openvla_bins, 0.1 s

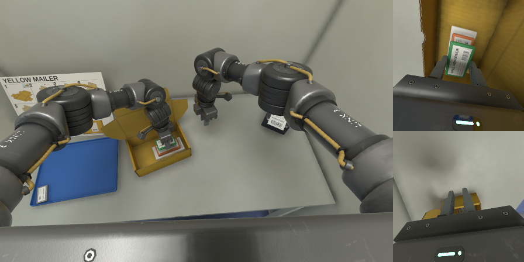R 35 -45 818, 0 52 85, 40 78 -48, 20. L -135 45 846, 0 54 84, -41 -77 49, 51. Base. Camera 828, 0 -52 -85

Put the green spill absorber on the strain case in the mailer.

128 128 128 128 128 128 46 128 130 131 128 128 128 112 128 128 128
